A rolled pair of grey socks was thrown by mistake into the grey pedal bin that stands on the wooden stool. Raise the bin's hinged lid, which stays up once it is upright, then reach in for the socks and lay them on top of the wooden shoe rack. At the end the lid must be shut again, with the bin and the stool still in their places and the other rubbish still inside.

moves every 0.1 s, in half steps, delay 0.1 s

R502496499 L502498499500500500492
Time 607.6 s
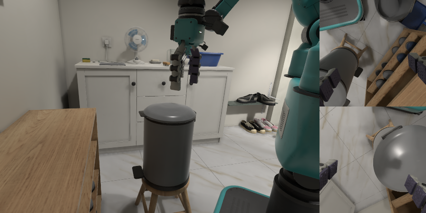C517 R535531486500600500450500414116e605404451 L518523373500600500450500414116e588391356

R512494508 L494504511506498498500
R529488518 L483516527512494493481
R552480534 L467530551521488489500
R571474548 L454544570528482484485
R582470559 L445554585535478481500
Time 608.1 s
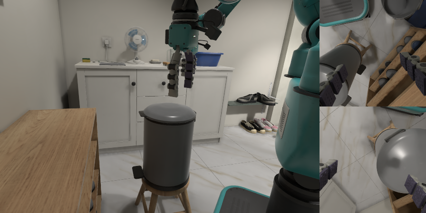C517 R540529489500600500450500414116e607403451 L515526377504600507453508412093e582392357

R588468562 L439558591539476479488
R590466564 L437558592541476478500
R592466563 L438558594541476478490
R594466562 L438558594541476478500
R592468563 L436560595541476478492
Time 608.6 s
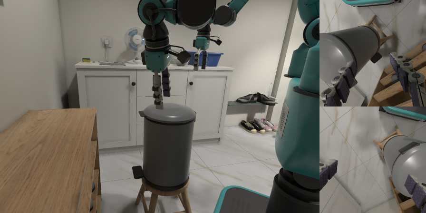C517 R557523501500600500450499414116e618398452 L503538396515593533471536412063e557404362

R592468563 L435560593541476478500
R590468564 L435558593541476478495
R584470558 L435558593541476478500
R571474548 L436558595541476478497
R549480533 L435558593541476478500
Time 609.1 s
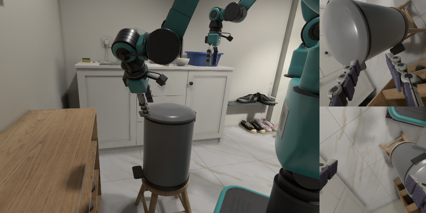C517 R574518513500600500450499414116e628395451 L490550414521578559492562422047e535423365

L437556592541476478500
L443550581535478481500
R505496502 L453542568530482485500
L469528548521488489500
L483514527513492494500
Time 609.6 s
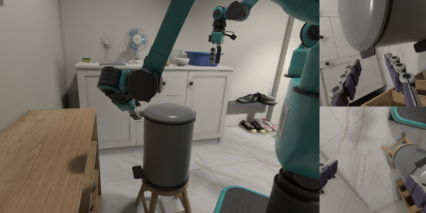C517 R579516517500600500450500414116e631394451 L479561431521558579512578439047e522446369

L494502511
hold
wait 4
R501496497
R503494497 L502494499
hold
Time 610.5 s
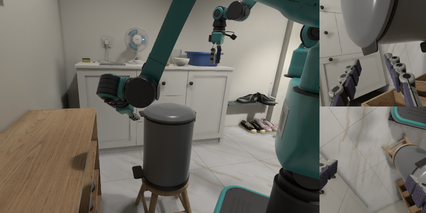C517 R579516517500600500450500414116e631394451 L477562433520555581515580443047e521452370

hold
hold
L501498502500500500494
L504508515
L507518532500500500491
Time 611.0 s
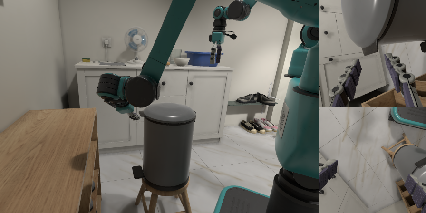C517 R579516516500600500450500414116e631394450 L477562434520555581515580442047e521451370

L512530547
L512534554
L514534553
L512524547501500502500
L510498533503504507500
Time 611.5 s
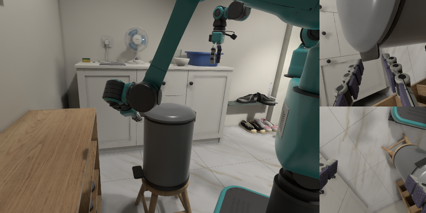C517 R579516516500600500450500414116e631394450 L479568443520555581515580442038e520457375

L507468517504508514500
L509432507506516524500
L515406504508522529500
L523390508508528534500
L528384510507532536496
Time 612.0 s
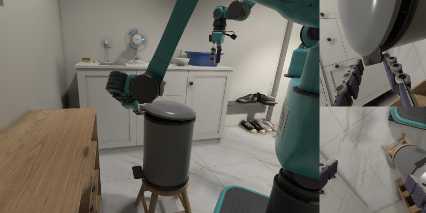C517 R579516516500600500450500414116e631394450 L481560446520554581500583444038e523451377

L535386511505534537500
L540390511502536536493
L545398513502536536500
L548406514502536534497
L550414515500536535500
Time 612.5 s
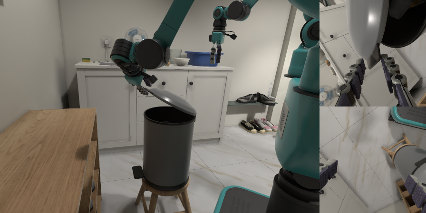C517 R579516516500600500450500414116e631394450 L488538448525558577467580450029e532431377

L552420515500536535497
L555426516500536535500
L559430516497538534497
L563434519496538532500
L567436519495538533497
